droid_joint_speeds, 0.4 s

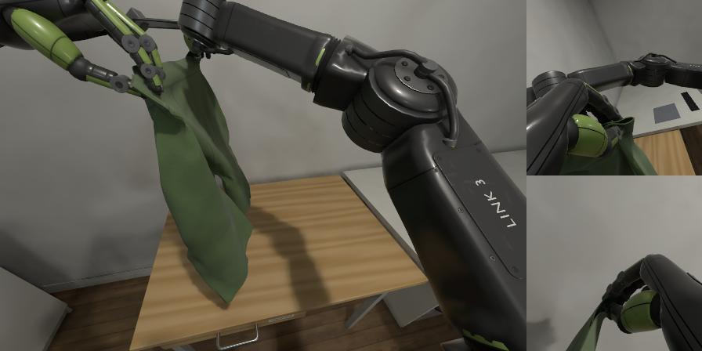R joints 119 -2 -91 53 -131 51 -117, 687 101 1405, 69 15 -71, 69 14 71, 0, tips 15 45 122, 23 54 125, 5 54 124, -12 49 122, -28 51 109. L joints 94 50 -39 102 130 -71 3, 354 107 1399, -9 -60 -79, -32 77 -55, 0, tips 16 -47 121, 20 -60 126, 4 -57 124, -12 -53 122, -28 -55 110. Torso joints 469. Base. Head -6 38. Camera 111 -7 1451, 79 -9 -61, -11 -99 0

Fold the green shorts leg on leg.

[0.01, 0.03, 0.00, 0.05, 0.00, 0.01, 0.01, 1.00, 0.000, 0.000, 0.000, 0.000, 0.000, 0.000, 0.000, 0.000, 0.000, 0.000, 0.000, 0.000, 0.000, 0.000, 0.000, 0.02, -0.01, -0.01, 0.01, -0.01, 0.01, 0.02, 1.00, 0.000, 0.000, 0.000, 0.000, 0.000, 0.000, 0.000, 0.000, 0.000, 0.000, 0.000, 0.000, 0.000, 0.000, 0.000, 0.000, 0.061, 0.217, 0.139, 0.00, 0.00]
